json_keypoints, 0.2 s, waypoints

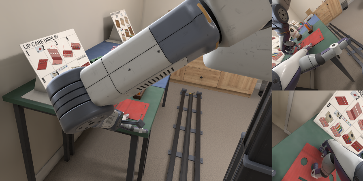R 542 -158 797, 1 0 -100, 99 12 1, 28, tips 16 17 107, 16 77 108, 6 44 70, -10 40 63, -21 39 56. L 379 -23 767, 2 -14 -99, -24 96 -14, 96, tips 123 -21 42, 29 -149 89, 4 -160 93, -18 -149 92, -38 -123 85. Base. Camera 113 626 1350, 28 -84 -46, -93 -36 10
{"right": {"points": [541.0, -158.1, 917.3, 518.1, -160.6, 797.2, 565.4, -155.1, 797.5], "thumb": [15.6, 17.4, 107.4], "index": [16.3, 76.6, 108.1], "middle": [6.3, 43.6, 70.5], "ring": [-9.7, 40.1, 62.5], "little": [-20.7, 39.3, 56.2]}, "left": {"points": [377.1, -6.7, 885.8, 365.1, 32.7, 759.0, 392.7, -78.8, 774.8], "thumb": [122.8, -21.2, 42.0], "index": [29.5, -149.4, 88.9], "middle": [4.0, -159.8, 93.4], "ring": [-18.3, -149.1, 91.6], "little": [-38.0, -123.0, 84.9]}, "base": [0.0, 0.0, 0.000]}

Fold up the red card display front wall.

{"right": {"points": [543.2, -158.6, 912.9, 527.5, -160.3, 792.9, 559.9, -156.6, 793.0], "thumb": [17.7, 36.1, 101.9], "index": [19.3, 56.7, 100.7], "middle": [6.3, 43.6, 68.3], "ring": [-9.7, 40.0, 60.3], "little": [-20.1, 39.3, 55.0]}, "left": {"points": [380.1, -10.3, 873.6, 363.0, 38.9, 751.0, 392.1, -73.2, 756.7], "thumb": [123.1, -20.8, 42.7], "index": [27.4, -147.7, 91.7], "middle": [1.5, -149.8, 105.4], "ring": [-20.0, -140.9, 101.8], "little": [-38.0, -122.7, 85.4]}, "base": [0.0, -0.1, 0.000]}
